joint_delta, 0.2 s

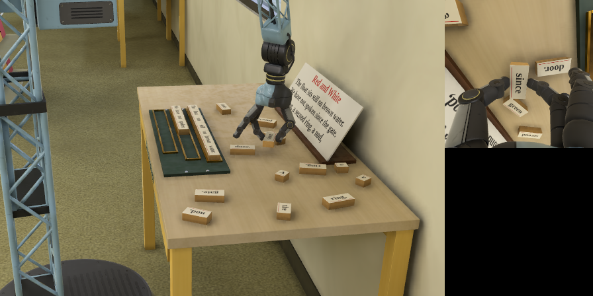R joints 27 70 22 101 -59 23 -109, 657 -93 63, -3 2 -100, -84 54 4, 31, tips 0 -29 176, 30 104 172, 0 25 177, -30 104 173. Torso joints 784. Base. Camera -131 -1734 754, 33 87 -38, 94 -35 2

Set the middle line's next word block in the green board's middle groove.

R445472439551552425695485t500509497i500496502m500488497r500500500 B500500500
